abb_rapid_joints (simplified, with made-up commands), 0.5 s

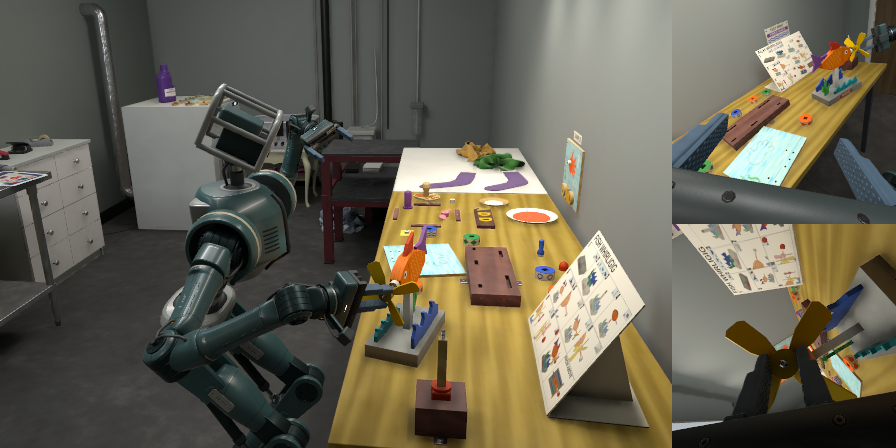R joints -17 64 42 108 -59 55 63, 453 -401 178, 75 63 -19, -32 10 -94, 27. L joints -19 69 91 126 -47 83 -28, 253 327 341, 69 -67 -27, -71 -55 -44, 110. Torso joints 248. Base. Camera 531 -1504 709, -15 94 -32, 99 14 -3
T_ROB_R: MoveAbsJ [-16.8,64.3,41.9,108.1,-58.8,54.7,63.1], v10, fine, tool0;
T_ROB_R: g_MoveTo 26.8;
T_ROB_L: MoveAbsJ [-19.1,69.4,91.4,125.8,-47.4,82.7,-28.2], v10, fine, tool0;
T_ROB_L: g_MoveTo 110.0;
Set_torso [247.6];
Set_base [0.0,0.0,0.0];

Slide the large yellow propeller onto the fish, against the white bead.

T_ROB_R: MoveAbsJ [-16.7,65.2,40.5,109.8,-59.6,52.2,64.6], v30, fine, tool0;
T_ROB_R: g_MoveTo 0.2;
Set_base [0.1,0.1,0.0];
